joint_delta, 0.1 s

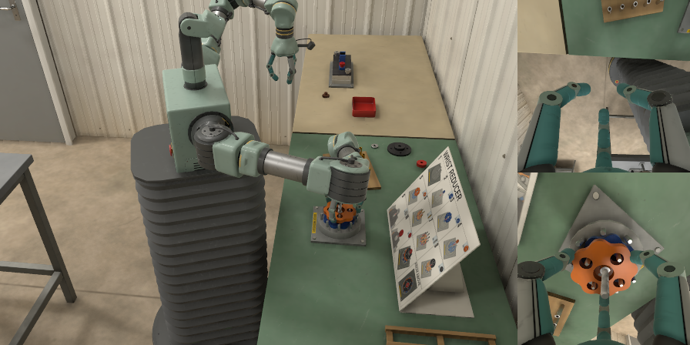R joints 92 43 -108 120 -125 89 66, 421 -192 931, 2 0 -100, -97 23 -2, 91, tips 0 -54 146, 42 25 146, -50 30 147. L joints 142 52 -118 124 -90 105 -47, 354 251 1196, 0 0 -100, 23 -97 0, 45, tips 0 31 147, 27 -15 147, -27 -15 147. Torso joints 422. Base. Camera -44 -1333 1965, 15 80 -59, 98 -20 -4

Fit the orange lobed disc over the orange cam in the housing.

R497501504488518498485485t500527496i466480488m536480493 L500500500500500500500499t500500500i500500500m500501500 B500500500
